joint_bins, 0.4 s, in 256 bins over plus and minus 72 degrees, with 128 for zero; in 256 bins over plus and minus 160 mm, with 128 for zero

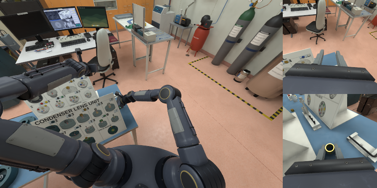R joints -20 86 22 64 29 24 81, 478 305 17, -6 81 -59, 100 7 0, 28. L joints 54 9 46 103 -61 18 -142, 565 385 327, 80 15 -58, 18 -98 0, 40. Torso joints 568. Base. Camera 49 10 727, 63 7 -77, 11 -99 0

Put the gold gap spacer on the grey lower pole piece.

125 118 126 132 129 131 134 1 128 128 128 128 128 128 128 93 128 128 128 128
